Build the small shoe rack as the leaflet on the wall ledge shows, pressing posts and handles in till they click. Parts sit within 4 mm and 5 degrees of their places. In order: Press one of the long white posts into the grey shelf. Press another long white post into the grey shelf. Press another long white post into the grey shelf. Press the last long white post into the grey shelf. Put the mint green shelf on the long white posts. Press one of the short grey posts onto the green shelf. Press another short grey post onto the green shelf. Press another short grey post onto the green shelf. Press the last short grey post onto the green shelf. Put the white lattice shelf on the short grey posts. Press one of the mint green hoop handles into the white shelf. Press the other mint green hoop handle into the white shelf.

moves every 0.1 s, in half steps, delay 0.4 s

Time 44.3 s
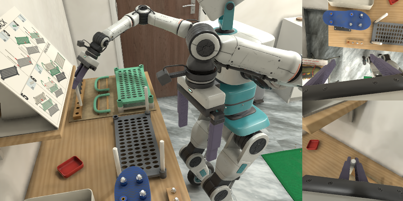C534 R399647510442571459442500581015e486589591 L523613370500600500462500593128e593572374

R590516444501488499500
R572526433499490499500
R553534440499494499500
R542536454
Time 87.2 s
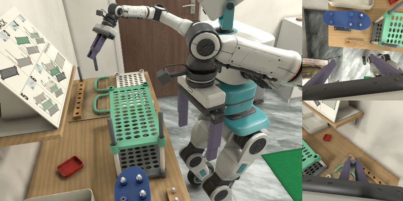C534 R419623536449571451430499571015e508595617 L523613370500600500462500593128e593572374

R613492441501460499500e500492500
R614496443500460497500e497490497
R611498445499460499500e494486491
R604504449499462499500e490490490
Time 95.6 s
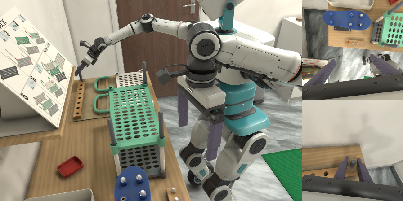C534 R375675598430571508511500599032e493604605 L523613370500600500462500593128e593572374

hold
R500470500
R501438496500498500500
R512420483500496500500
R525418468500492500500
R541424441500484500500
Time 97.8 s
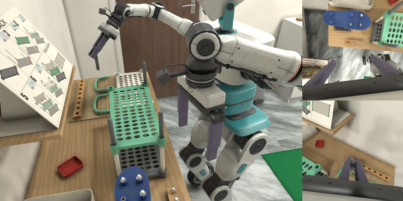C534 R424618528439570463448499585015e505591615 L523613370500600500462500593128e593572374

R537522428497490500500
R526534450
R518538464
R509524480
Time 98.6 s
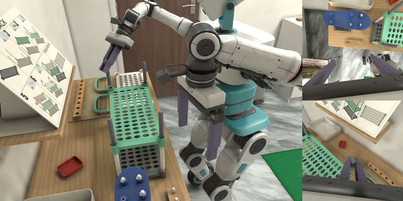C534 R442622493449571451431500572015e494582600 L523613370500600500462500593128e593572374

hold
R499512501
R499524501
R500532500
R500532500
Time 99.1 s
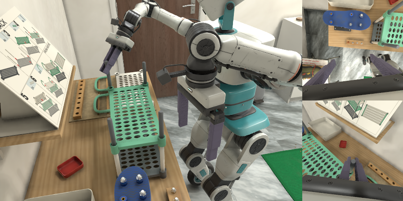C534 R442623493449570451431500572015e493582599 L523613370500600500462500593128e593572374

R500530500
R500526500e500502500
R500536500
R499542501
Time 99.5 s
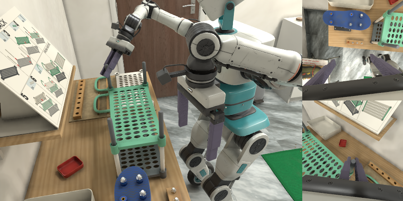C534 R442628493449570451431500572015e493584600 L523613370500600500462500593128e593572374

R499544501
hold
hold
R499522501
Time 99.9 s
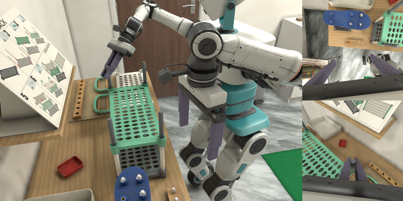C534 R442629493448569450431499572015e493585600 L524612370500600500462500593128e593572374

R500506500503500494521
R500502500
hold
R503500500
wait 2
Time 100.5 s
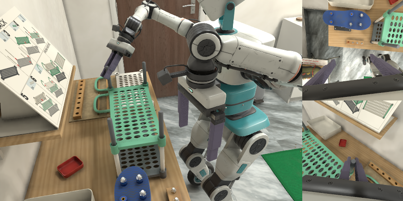C534 R442629493449570451431500572015e493585600 L523613370500600500462500593128e593572374

hold
hold
R518482519
R538462539
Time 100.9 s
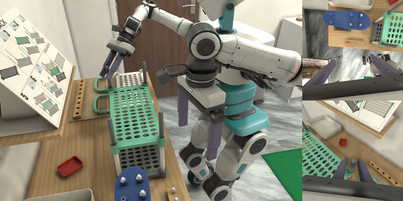C534 R442629493449571451431500572036e493584600 L523612370500600500462500593128e593572374

R550450560
R550452577503500497500
R528478601509502489500
R504508619514506483500
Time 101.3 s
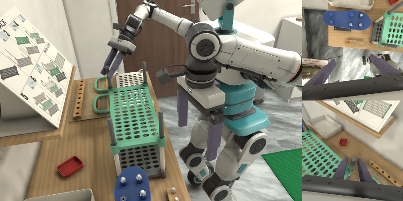C534 R445626496449571451431500572036e494584601 L523613370500600500462500593128e593572374

R489526627516506479500
R482534628516506479514
R480542626517506480500
R480550623517506480500
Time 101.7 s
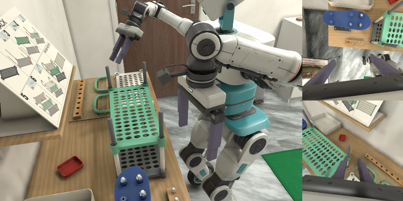C534 R453619515452575454432501573036e505589614 L523613370500600500462500593128e593572374

R478558621517508478500
R480562620517508478500
R480564617519508479500
R480568614517508480500
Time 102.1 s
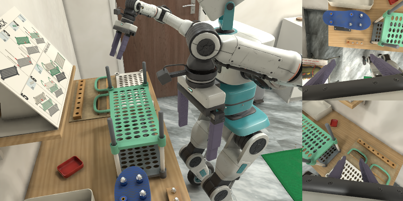C534 R449627543462586465435502576050e513598622 L523612370500600500462500593128e593572374

R478568613517506480500
R480566614517506480500
R480566611517506480500
R480566611517506480500
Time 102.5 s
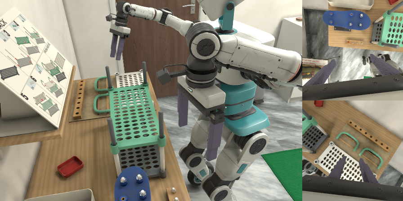C534 R444640569475594478440503580050e518603624 L523612370500600500462500593128e593572374

R480566609519508482500e473484484 Le500500500
R481566599517508483500
R485562570512504489500
R492558535
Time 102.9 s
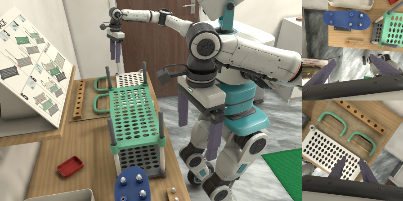C534 R440655594490599490443502582050e517604624 L523612370500600500462500593128e593572374

R494534511
hold
R499500499501500501500
R500500500
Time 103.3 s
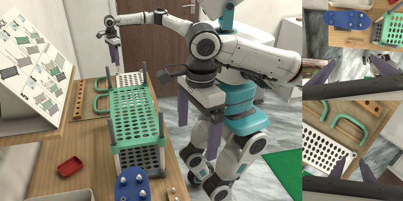C534 R437670611501600499447501585050e511601621 L523613370500600500462500593128e593572374

R500504500
R500522500
R500544500
R500552500
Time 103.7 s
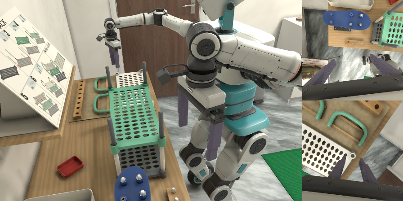C534 R436672612500600500447500585050e511602620 L523613370500600500462500593128e593572374

R500550497
R500542497
R500532500
R500518500
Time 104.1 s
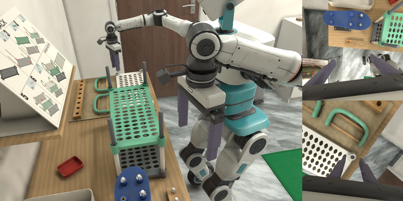C534 R436679612500600500447500585050e510602620 L523613370500600500462500593128e593572374

R500506500
hold
R500500500500500500460
R500500500500500500460
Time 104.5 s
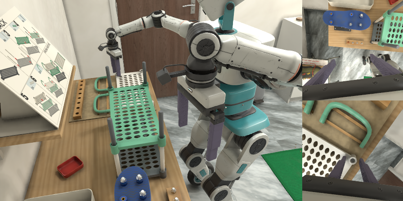C534 R436687612500600500447500585050e509604619 L523613370500600500462500593128e593572374

R500500500500500500460
R500498500500500500460
R500498500500500500474
hold
hold
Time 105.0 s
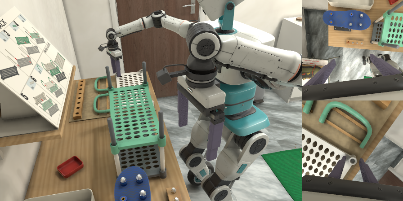C534 R436688612500600500447500585044e509604619 L523613370500600500462500593128e593572374

hold
R500500500
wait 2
R500478500
R500452500
R501430496
R503412494
R502394493
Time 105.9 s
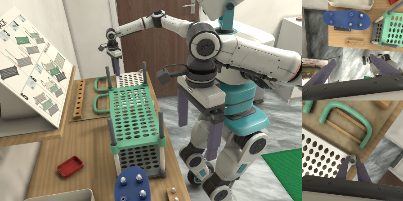C534 R436687612500600500447500585026e509604619 L523613370500600500462500593128e593572374

R502382493
R502378493e486470488
R502378493e482462484
R500378494e483458480
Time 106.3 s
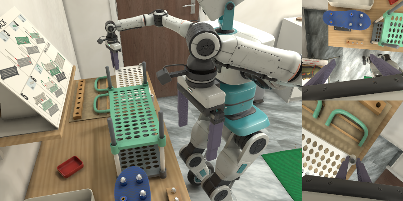C534 R436673612499600501446499584026e511602621 L523613370500600500462500593128e593572374

R502378493
R502380493
R499384490e479430461
R500388477e489408455
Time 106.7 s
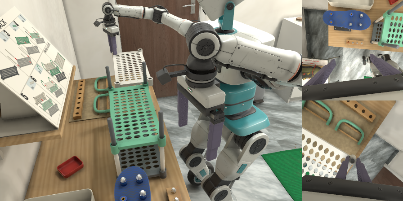C534 R436647610499600500446499584026e509597619 L523612370500600500462500593128e593572374

R505390462e499400448
R508418431e502424456
R509452400e501456469
R509482383497500497500e496476476
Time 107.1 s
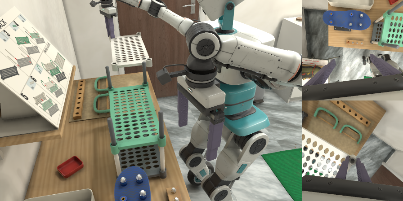C534 R436620609500600500446500584026e505584612 L523612370500600500462500593128e593572374

R511496376
R512502374
R511504373494498497500
R511502373
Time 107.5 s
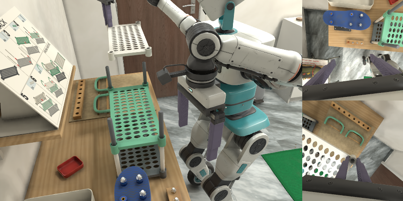C534 R438603597499600501447499585026e505568603 L523613370500600500462500593128e593572374

R509502374e482478450
R511504376e481478443
R511502373e478482437
R511502373494500497500e479484432
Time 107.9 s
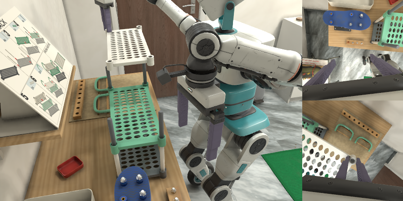C534 R440602567500600501448499585026e502564597 L523613370500600500462500593128e593572374

R511502376e479486426
R511502376e482490420
R509502377496498499500e484494415
R509504394
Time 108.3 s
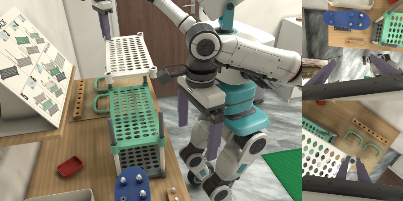C534 R443602540500600500447500585026e498559584 L523613370500600500462500593128e593572374

R508508417
R505514439
R504522458496500499500
R502516476
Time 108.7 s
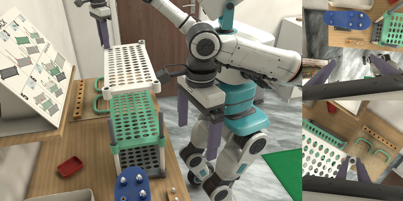C534 R445602513501600499448501585026e494556565 L523613370500600500462500593128e593572374

hold
hold
R500496500496500499500
R500498500
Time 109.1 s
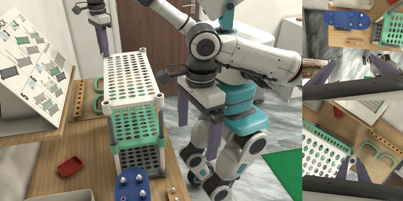C534 R446606498501600499448502585026e492557555 L523613370500600500462500593128e593572374

R500500500499498501500
R501502501500498503500
R501506501
R499508501499500499500
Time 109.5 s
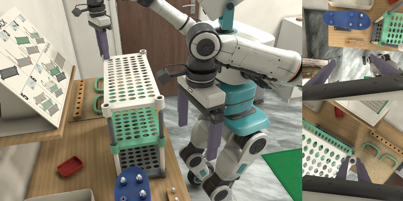C534 R446606497501600498448502585026e492557554 L523613370500600500462500593128e593572374

R500514500
R501518499
R500518500
R500518500
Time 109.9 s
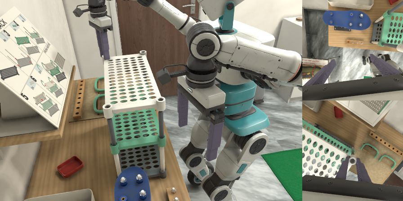C534 R446607497499600499447500585026e492557555 L523613370500600500462500593128e593572374

R501518499
R501514499
hold
hold
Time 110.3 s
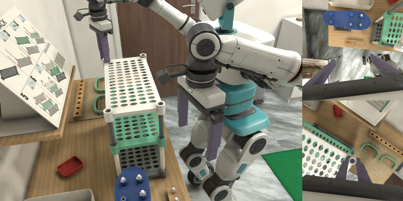C534 R446611498499600499447500585026e492558556 L523613370500600500462500593128e593572374

R500500500
hold
R500500500500500500500
hold
